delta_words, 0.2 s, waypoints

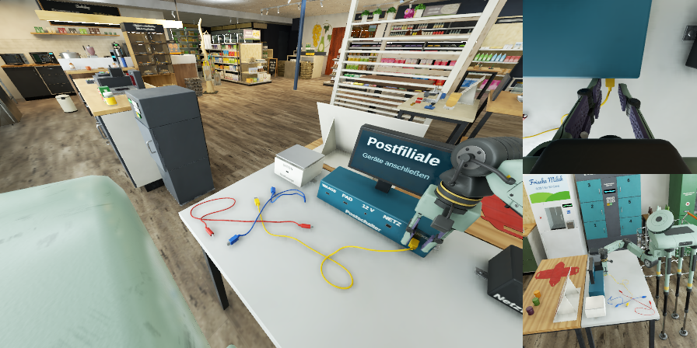R 399 403 277, 1 100 1, 69 0 -73, 28. Base. Camera 476, 0 58 82, 100 0 0

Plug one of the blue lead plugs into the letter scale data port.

R up 30 tipaway 0 B500500500
